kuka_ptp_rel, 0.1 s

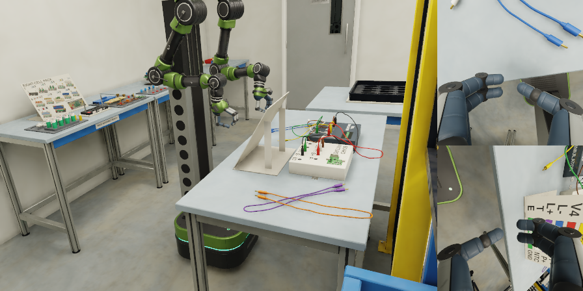R joints 1 -43 135 0 -99 -1, 257 -222 960, 55 0 -84, 84 0 55, 19, tips 0 -18 129, 12 18 131, -12 17 131. L joints -20 -25 125 25 -91 89, 316 127 946, 24 20 -95, -30 -91 -27, 20, tips 0 19 130, 12 -18 131, -12 -18 131. Torso joints 769. Base. Camera 978 -1717 1505, -44 82 -36, 89 45 -7

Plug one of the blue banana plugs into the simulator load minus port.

R: GRIP(18.9)
L: PTP_REL {A1 -0.42, A2 1.08, A3 -1.15, A4 0.22, A5 3.04, A6 6.83}
L: GRIP(19.8)
